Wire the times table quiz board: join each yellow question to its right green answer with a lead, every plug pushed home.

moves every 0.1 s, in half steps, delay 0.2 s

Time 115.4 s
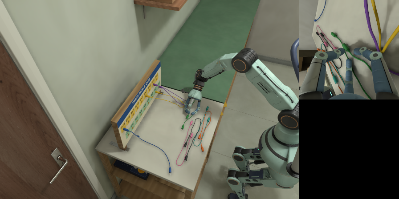C547 R544794487464564432530576557028t500478647i519511646m481511647e608691486

R489500481
R489502483
R492502488
R494500492
R497504495
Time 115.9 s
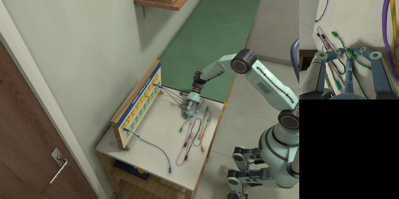C547 R541794482465564432530576557028t500478647i519511646m481511647e606690484

R499510498
R500510500
Rm500503500
Ri500503501
Ri500504501m500505501
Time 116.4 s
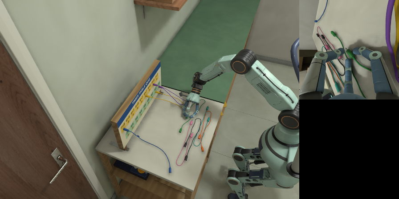C547 R541795481465564432530576557026t500478647i519508646m481508646e606691483

hold
R499498498i501505502m500506502
R499488498i501506502
R495488503m500506501
R487492506i500501500m500502500
R484498508i500498499m500498499
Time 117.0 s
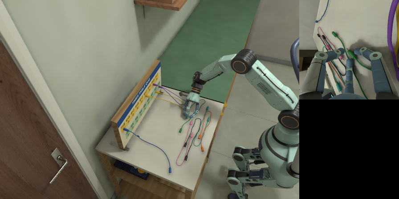C547 R541793481465565432530576557029t500478647i519513647m481513647e606690483

R482500509
R488506508m500497500
R495514503i500499500
R502514499
R505512497
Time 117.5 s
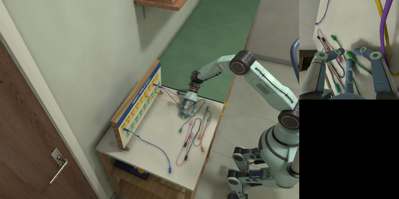C547 R537793483465564432530576557028t500478647i519512647m481511647e605692484

R507508497m500502500
R508506494i499504501
Rm497505501
Ri499505501
Ri499506501m496506502
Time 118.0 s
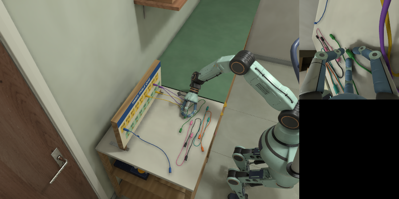C547 R538795483464564432529577557025t500478647i520507646m484508645e605693484

Ri499507501m495506503
Rm495507503
R501502497i498508501m494507503
R498496496i498509501m494507503
R496498497m494507503
R495504498m495506502
R496508497i501505500
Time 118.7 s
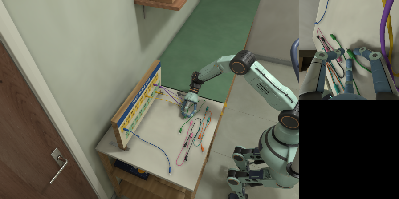C547 R538794482465564432530577557028t500478647i518512647m481512647e605692483

R498512496m497504502
R498514496m498505501
Ri503505502
Ri504506503
Rm499507502
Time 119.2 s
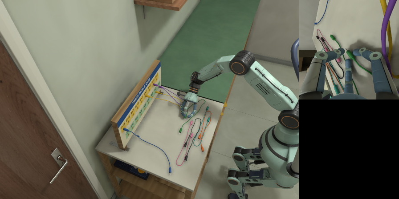C547 R537794482465564432530576557027t500478647i516510645m479509646e605693484

Rt500504500i500500502m504500500
Rt500506500i487492494m512496497
Ri486492493
Rm509498498
Ri492497496m507500499
Ri492498496
Ri491498496
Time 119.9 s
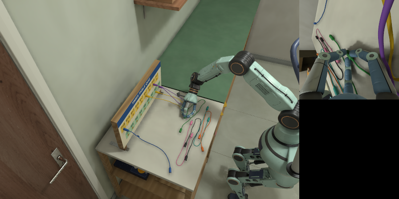C547 R537795482465564432530576557012t500484647i510503642m486504645e604693484

Ri491497496
hold
hold
Ri491499496m508500498
Ri485497493m515496495
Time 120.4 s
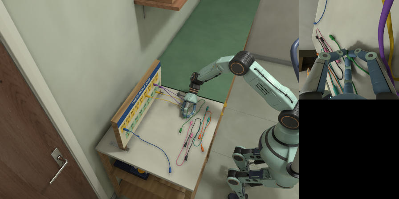C547 R537795482465564432530576557011t500484647i509501642m486504646e604693484

Ri484498492m518495490
hold
R500500500
Rm517497491
Rt500501500
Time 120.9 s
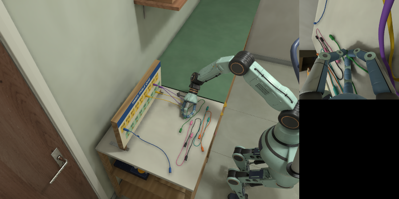C547 R537796482465564432530576557010t500484647i509499642m486503646e604693484

hold
hold
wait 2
R504480498500502500500
R507460497500504500500
R508456498497514499500
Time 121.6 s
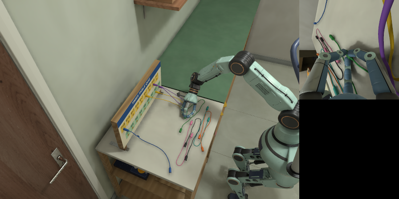C547 R537795482465564432530577557010t500485647i509499642m486503645e604693484

R504460500496526497500
R497464504496534497500
R493468503496538495500
R491470504496538495500
R489468505496536495500
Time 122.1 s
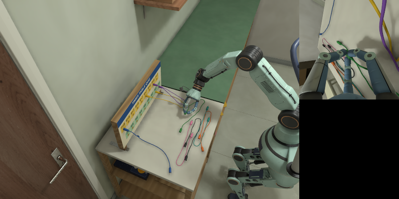C547 R538784482452564439542577548010t500485647i509499642m486503645e610683479

R489470505494536496500
R489470505494538496500
R489468505495538498500
R487468506495536498500
R484470508495536498500
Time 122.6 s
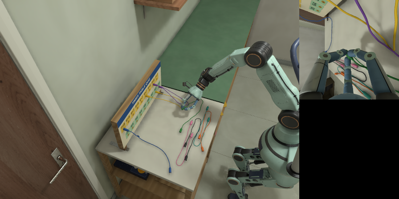C547 R534776484436563456558577525010t500485647i509499642m486503645e616673473

R481472511492538497500
R477476513490538498500
R476478514491536500500
R473482513491536500500
R469484515488536499500
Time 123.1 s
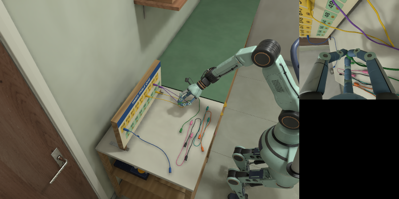C547 R529768487425562476564577498010t500485647i509499642m486503645e621666466

R467486514487536500500
R468486516487536500500
R469484515487536500500
R469484515486534502500
R465488515486534502500
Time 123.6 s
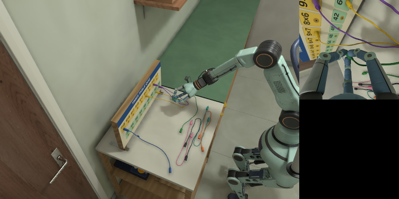C547 R520764492421561495559574467010t500485647i509499642m486503645e621664462

R458498518485532501500
R442524528489522501500
R428548535495512503500
R430554534
R439548530
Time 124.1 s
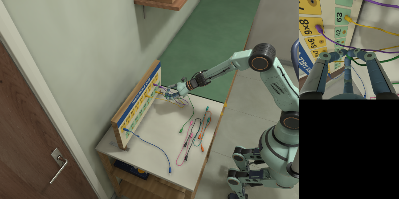C547 R508766498420560508546569445010t500485647i509499642m486503645e615668461

R458534523
R474524515
R488512508
R495504503
hold
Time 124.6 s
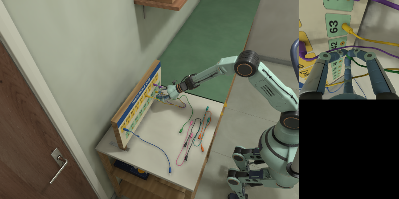C547 R496775504420559509545569444010t500485647i509499642m486503645e603681467

hold
hold
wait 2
R495504504497500493500
R491508509494502487500
R490506512496502491500
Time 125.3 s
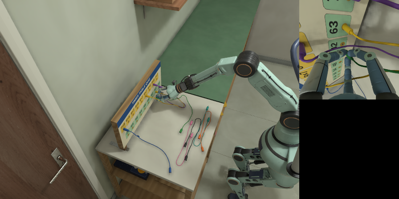C547 R495776504420560509546569444010t500485647i509499642m486503645e603682467

R488502508
R489500505
R491500504
R491500504
R489500505
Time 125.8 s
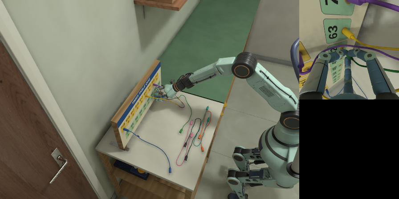C547 R493777506424564508549565442010t500485647i509499642m486503645e601684468

R487500506
R487500506
hold
hold
hold
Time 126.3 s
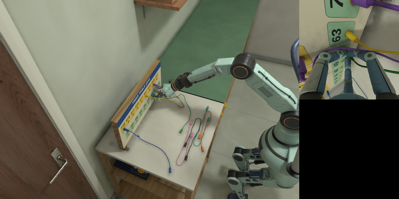C547 R490776508424564508549565442009t500485647i509499642m486504645e600686469

hold
Rt500493500i507504499m492505500
Rt500490500m493504499
Rt500493500i507504499m492504499
Rt500496501i509505501
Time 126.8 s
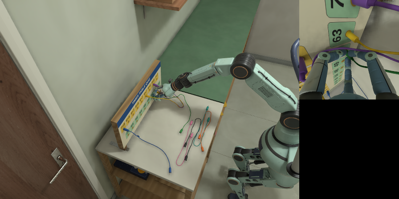C547 R490776508423564508548565442014t500482647i510501641m484505645e600686469

R498500501t500498502i507504502m500500501
Rt500499503i504502502m502499501
Rt500499504m503498501
hold
hold
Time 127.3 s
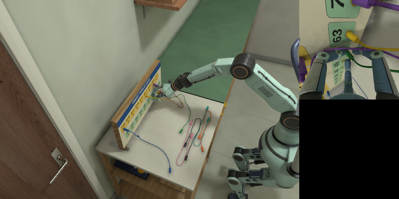C547 R490776508423564508548565442024t500482647i520506643m480507645e600686469

Rt500494501
Rt500492499
Rt500490498
Rt500490498
Rt500491500
Rt500494503
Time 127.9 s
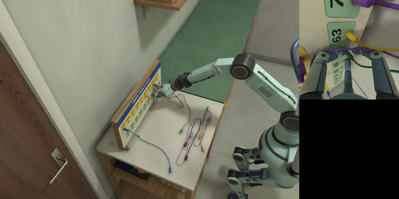C547 R490777507424564508548565442024t500481646i520506643m481506646e600686469

Rt500497505
R499500498t500499505
R506502488502502504500
R510502484503502505500
R510502488504502503500i499500501
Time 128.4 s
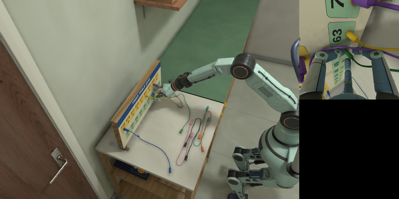C547 R490776508423564508548565442024t500480646i520506643m481506646e600686469

Ri498502502m501502500
R502500499500500500500i497503503m502503501
R500500500
hold
R500500500
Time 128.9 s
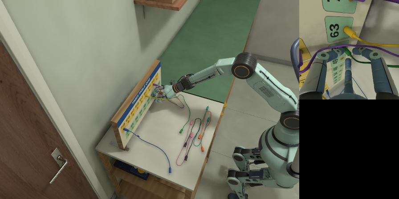C547 R492776505422562510546568442025t500478649i518508645m482508646e601684468

R502500499
R504500500i499501500
hold
hold
hold
Ri490494499m511495498
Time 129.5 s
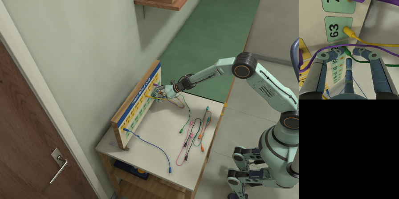C547 R492776505422562510546568442024t500478649i516510646m483509646e601684468

Ri488493497m513493496
Ri488493495m513493495
Ri486492492m511494494
Ri485492490m514493491
hold
hold
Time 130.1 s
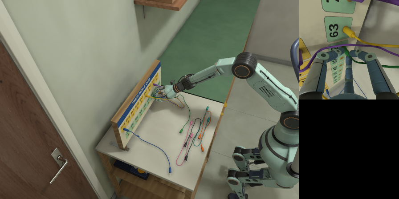C547 R492777505422562510546568442011t500478649i509504645m492503644e601684468

Rt500500501m514495492
Rt500500502
hold
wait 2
R492496506
R485496510
